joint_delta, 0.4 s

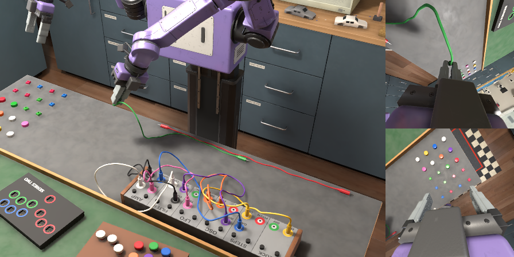R joints 67 117 134 129 65 100 -167, 355 -475 244, 39 -18 -90, -43 -90 0, 94. L joints 146 5 40 104 -8 -33 101, 471 -54 172, 21 -43 -88, 73 -53 43, 10. Torso joints 732. Base. Camera 1394 691 972, -70 -37 -62, -46 89 0

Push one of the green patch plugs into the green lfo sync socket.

R499499501500499501500500 L607618412611397475380490 B500500500
